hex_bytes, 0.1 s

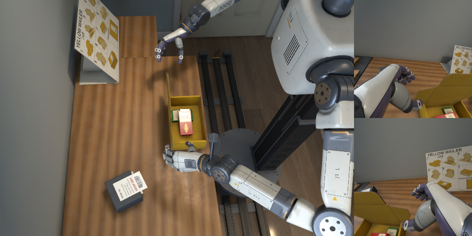R 18 1018 828, -7 67 -74, -100 0 10, 71, tips 15 4 125, 21 90 126, 4 90 125, -13 90 122, -27 91 108. L 54 1014 430, -18 67 72, 97 0 25, 56, tips 15 -11 124, 21 -82 125, 4 -82 126, -12 -82 121, -28 -84 109. Camera 1256, 4 88 47, 100 -5 0

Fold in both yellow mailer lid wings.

8177FD8E17EF80D7EF4FE7FF8328008007DB8008007B77FF7FF7B680280A7BD80E80C7FD8FC8148007EB7AD8017B480080284680180083E8007FF83E8047FF835800
